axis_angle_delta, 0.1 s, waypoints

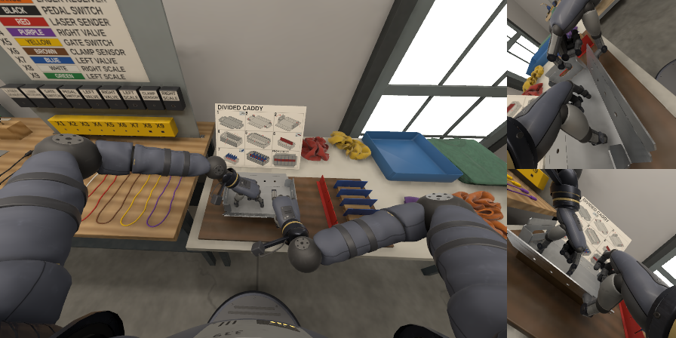R 426 -62 865, 47 8 -88, 86 15 48, 35, tips 16 12 110, 15 80 110, 6 43 74, -10 41 66, -21 39 60. L 467 28 817, 1 -1 -100, 1 100 -1, 58, tips 15 4 124, 15 -94 126, 6 -44 66, -10 -41 59, -22 -41 53. Base. Camera 124 3 1394, 68 2 -73, 3 -100 0

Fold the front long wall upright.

right position: 2.0 0.1 1.0; rotation: 0.13 0.44 0.89 1.9; gripper: 3.2; thumb: 0.0 0.4 -0.3; index: 0.0 -0.1 0.1; middle: 0.0 0.0 0.0; ring: 0.0 0.0 -0.1; little: 0.0 0.0 0.0
left position: -0.1 0.4 -2.2; rotation: 0.86 0.49 -0.15 1.2; gripper: 4.3; thumb: 0.0 -2.0 0.1; index: 0.1 1.4 0.1; middle: 0.0 0.0 -0.2; ring: 0.0 -0.1 -0.1; little: 0.0 -0.1 -0.2
base: 0.0 0.0 0.0
